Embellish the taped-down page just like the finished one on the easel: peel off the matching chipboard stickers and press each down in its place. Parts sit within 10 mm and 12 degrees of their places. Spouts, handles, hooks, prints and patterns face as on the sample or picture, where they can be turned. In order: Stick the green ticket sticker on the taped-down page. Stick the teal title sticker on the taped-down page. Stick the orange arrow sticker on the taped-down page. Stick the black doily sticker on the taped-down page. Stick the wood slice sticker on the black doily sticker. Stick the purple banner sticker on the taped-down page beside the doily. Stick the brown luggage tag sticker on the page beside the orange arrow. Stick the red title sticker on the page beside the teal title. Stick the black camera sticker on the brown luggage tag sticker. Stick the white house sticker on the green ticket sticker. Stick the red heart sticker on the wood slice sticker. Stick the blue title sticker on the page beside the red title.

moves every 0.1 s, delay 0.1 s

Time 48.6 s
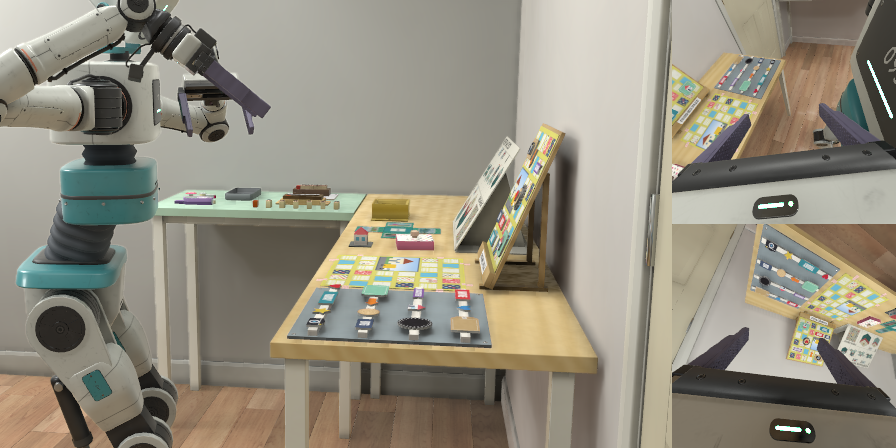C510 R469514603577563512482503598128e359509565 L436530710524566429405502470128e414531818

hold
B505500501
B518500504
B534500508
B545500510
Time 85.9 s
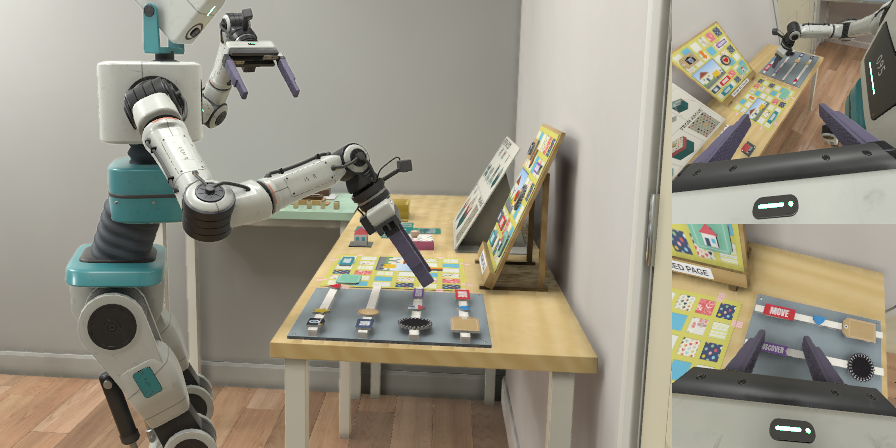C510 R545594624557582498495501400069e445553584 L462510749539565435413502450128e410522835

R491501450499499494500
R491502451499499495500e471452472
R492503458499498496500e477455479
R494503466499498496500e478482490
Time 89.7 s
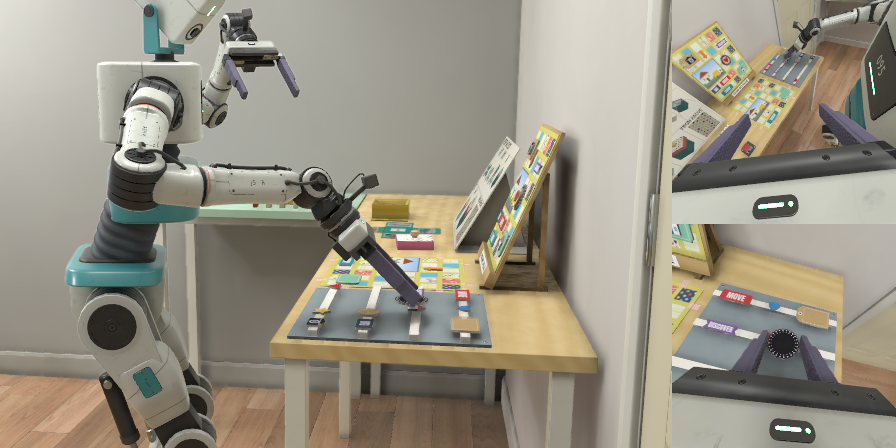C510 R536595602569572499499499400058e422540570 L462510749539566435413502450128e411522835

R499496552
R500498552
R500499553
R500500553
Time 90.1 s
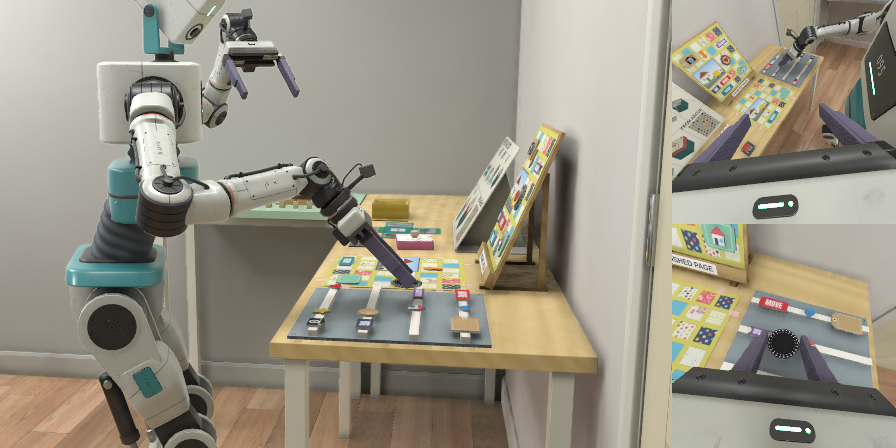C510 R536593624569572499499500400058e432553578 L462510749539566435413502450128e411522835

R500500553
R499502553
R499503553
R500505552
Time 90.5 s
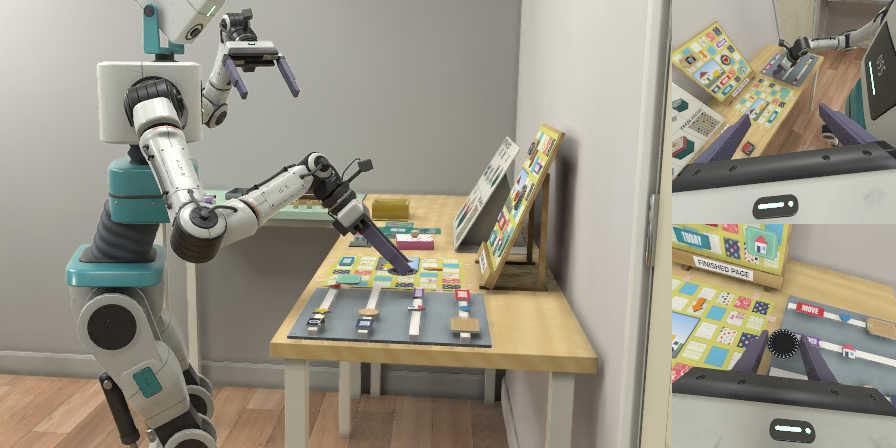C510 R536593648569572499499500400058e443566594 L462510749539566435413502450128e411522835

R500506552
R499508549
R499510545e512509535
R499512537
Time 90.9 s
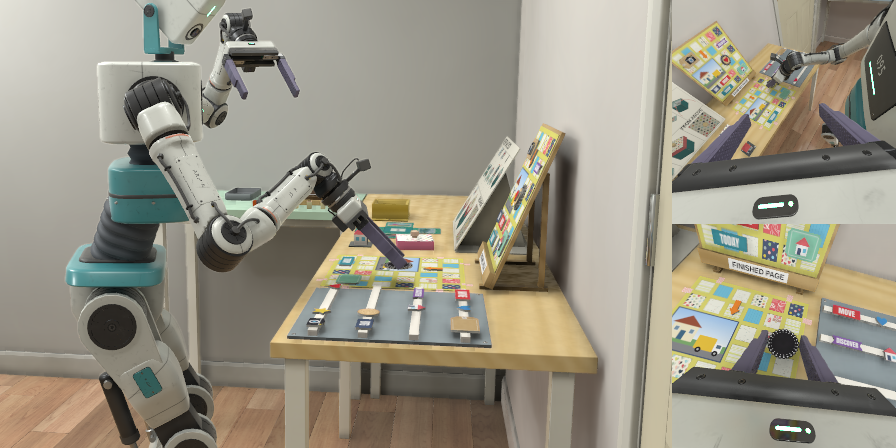C510 R536596670569572499499499400058e451574613 L462510749539566435413502450128e411522835

R499513527
R500511516
R500509508
hold
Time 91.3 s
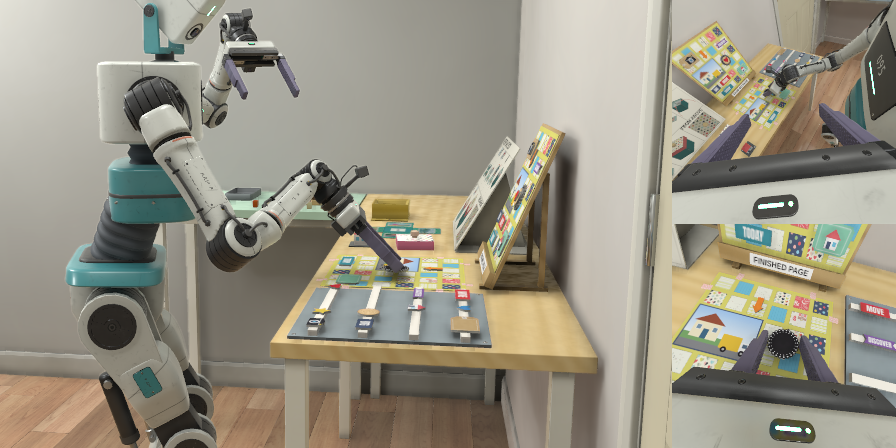C510 R536601683569572499499499400058e453577623 L462510749539566435413502450128e411522835

hold
hold
hold
R500504499
R499507499
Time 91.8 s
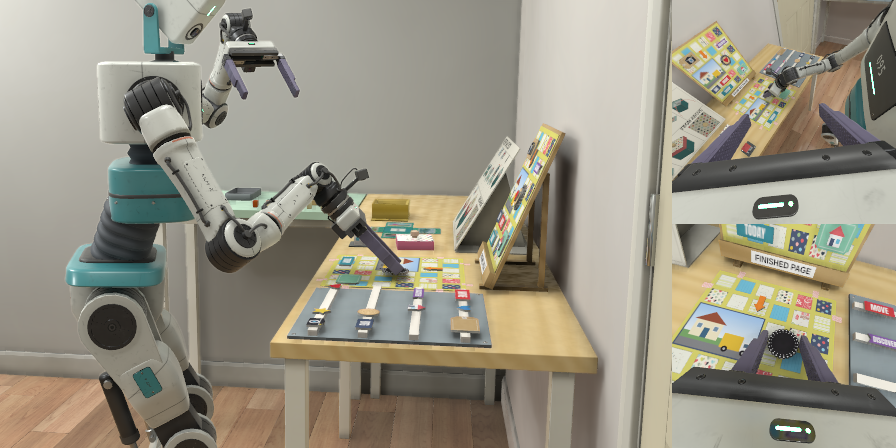C510 R536602684569572499499500400058e452577623 L462510749539565435413502450128e411522835

R499507500
R500505500500500500510
R500503500500500500507
R500501500
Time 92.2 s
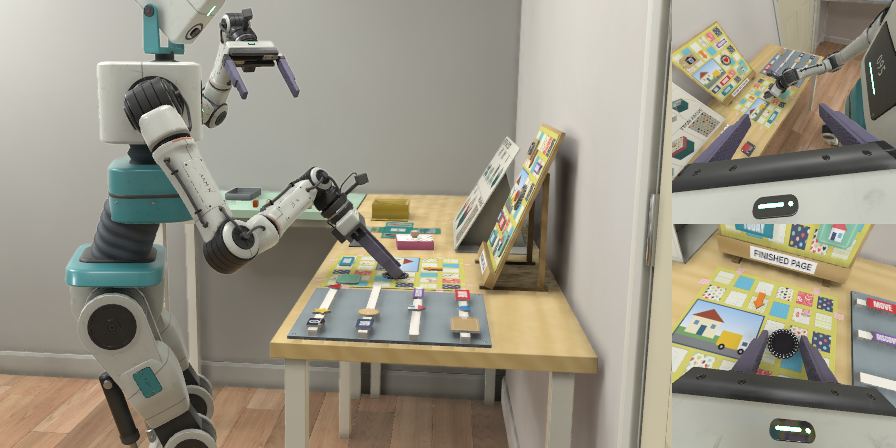C510 R536605683569572499499500400058e451578622 L462510749539565435413502450128e411522835

hold
hold
hold
hold
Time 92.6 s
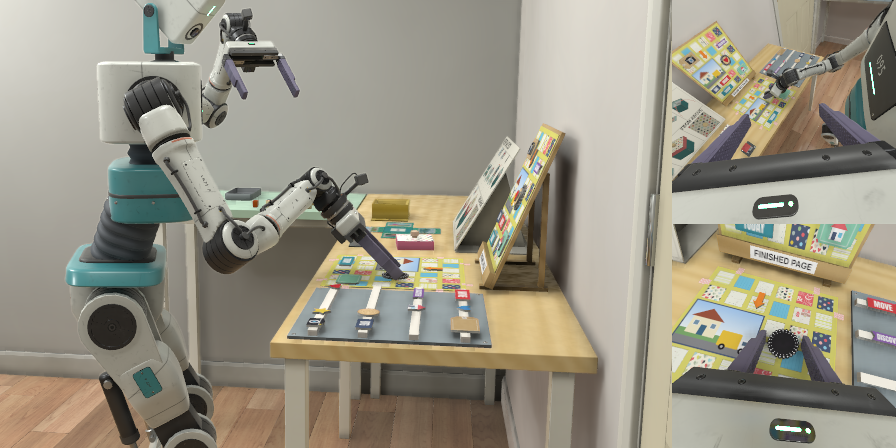C510 R536605683569572499499500400065e451578622 L462510749539565435413502450128e411522835

hold
R500491500
R500483500500500500460
R501486500500500500460
R501495500500500500460
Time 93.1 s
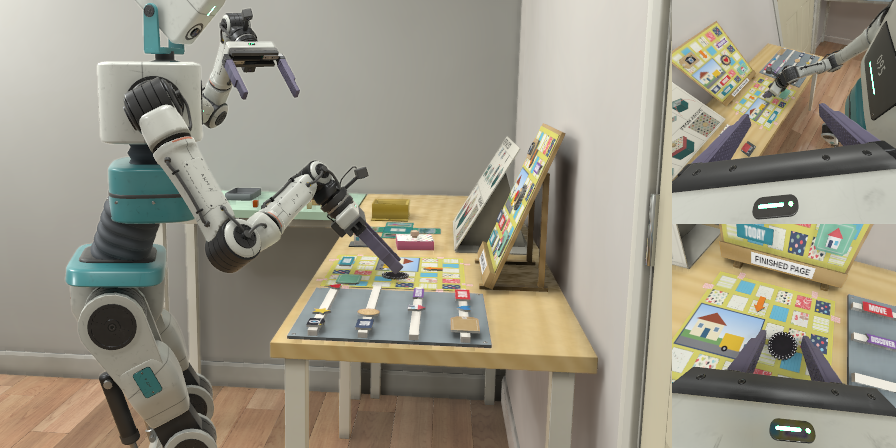C510 R535601683569572499499500400065e452577623 L462510749539565435413502450128e411522835

hold
R500500500500500500473
hold
R500501500
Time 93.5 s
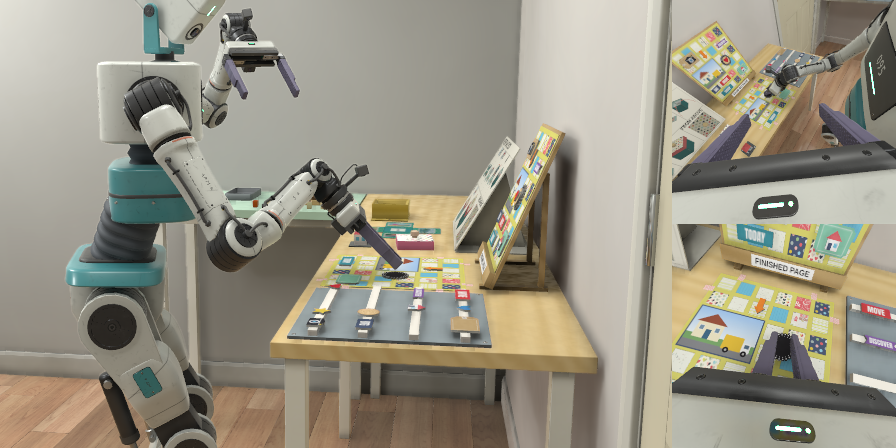C510 R536600683569572499499500400024e453577623 L462510749539565435413502450128e411522835

R500507500
R500513500
R498514500
R496513500
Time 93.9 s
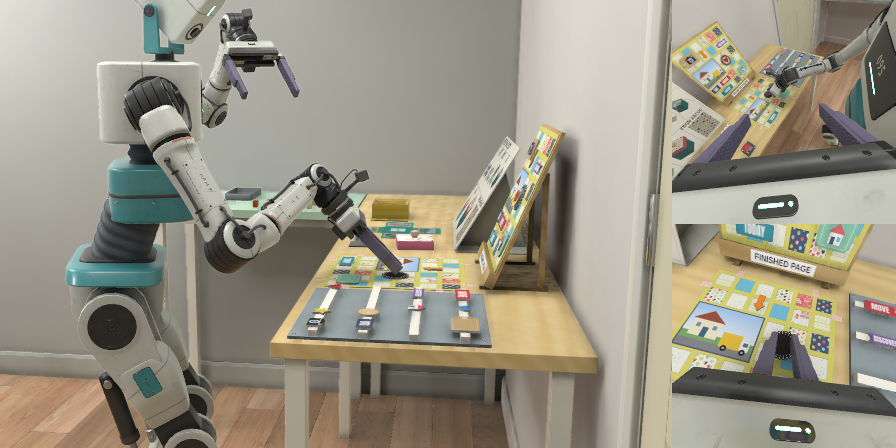C510 R536604683569572499499500400024e452578623 L462510749539565435413502450128e411522835

R496510500500500500500
hold
R496510500
hold
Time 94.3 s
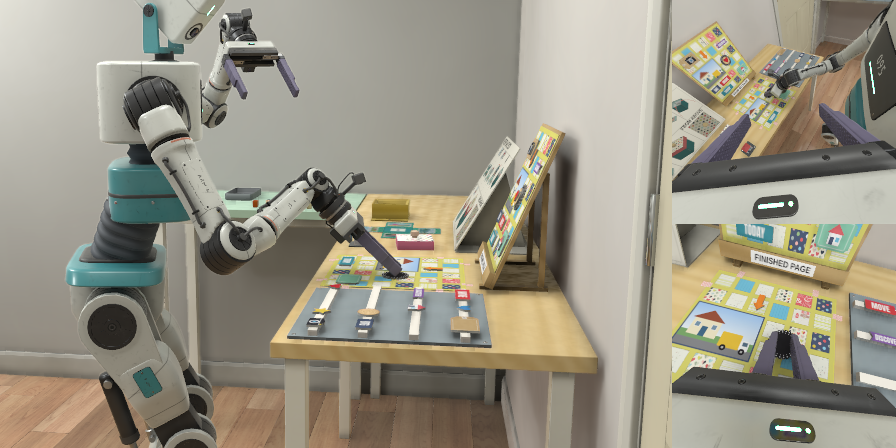C510 R535604683571570500499500400024e450578622 L462510749539565435413502450128e411522835

R496509500
R499504500
R501498499e507496500
R500491494e507495496
R499485488500501501526e503495491
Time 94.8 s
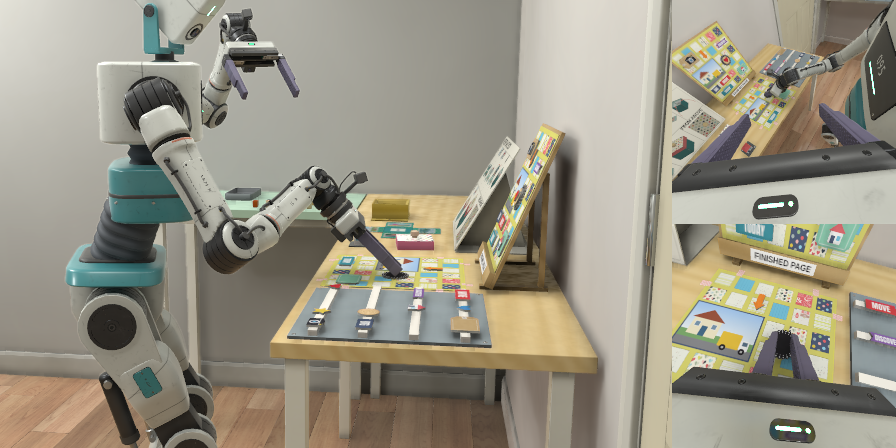C510 R536603683570572499499500400024e451578622 L462510749539565435413502450128e411522835

R495485478
R493487467500502500500
R491490457500502501500
R490491452500502501500
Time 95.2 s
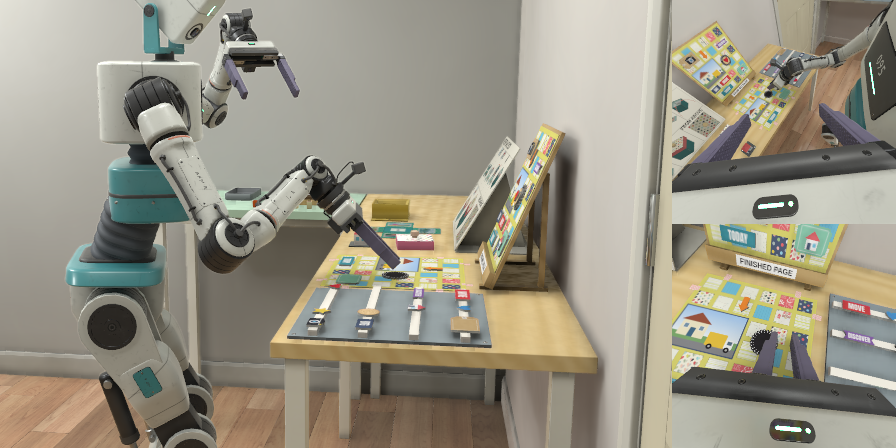C510 R533597671569572498497500400034e450576615 L462510749539565435413502450128e411522835

R490493450500502501500
R490495449500503500500e478481456
R490497448500503500500
R489498448500503501500
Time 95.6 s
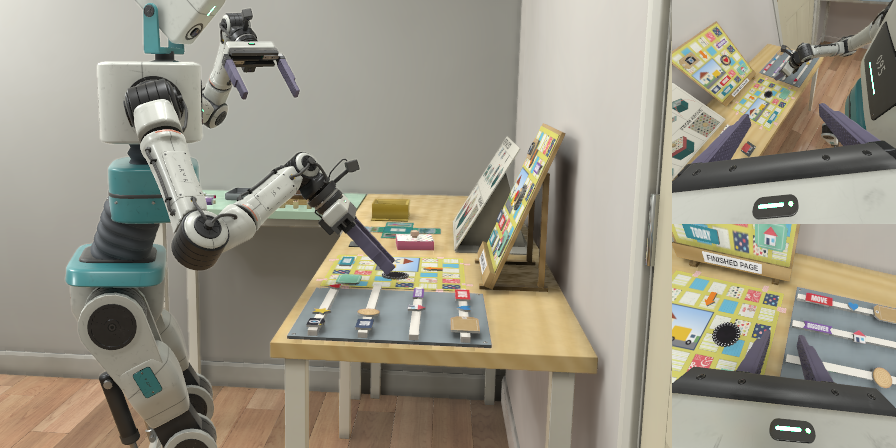C510 R529594649569573496494500400050e441569597 L462510749539565435413502450128e411522835

R489499448
R489500449500502501500
R489501449499503501500
R490501452e468468476
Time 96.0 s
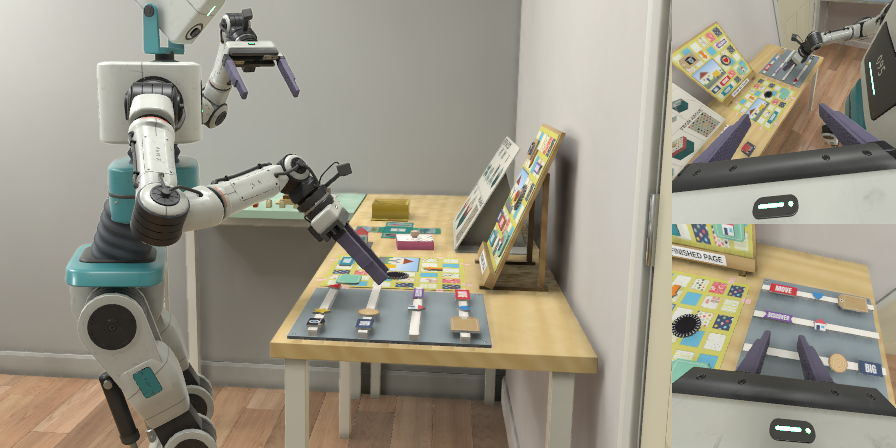C510 R524594626567574494491501400050e428555578 L462510749539565435413502450128e411522835

R490503453500502500500e463482487
R490505454500503500500e463493495
R491507460499503501500
R494507468
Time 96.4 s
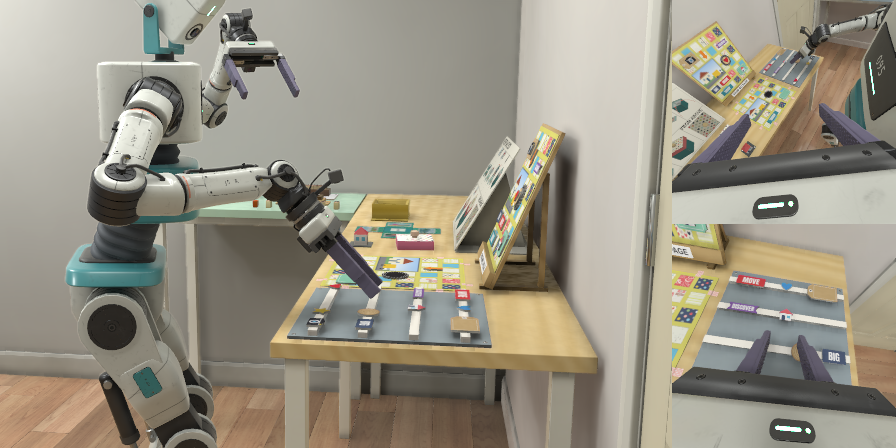C510 R519595607567574492488501401050e413545571 L462510749539565435413502450128e411522835

R496507479
R497507489500501500500
R499504496
hold
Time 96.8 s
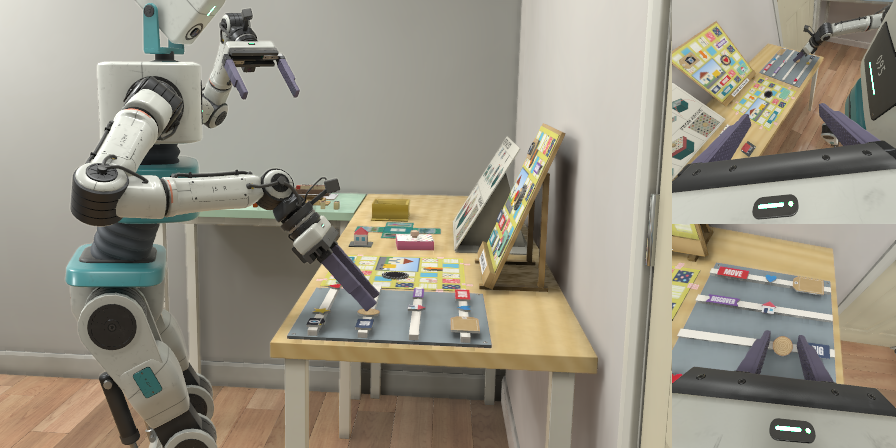C510 R518598599566574492487501401050e405545572 L462510749539565435413502450128e411522835

R500501500
hold
hold
hold
R500503500
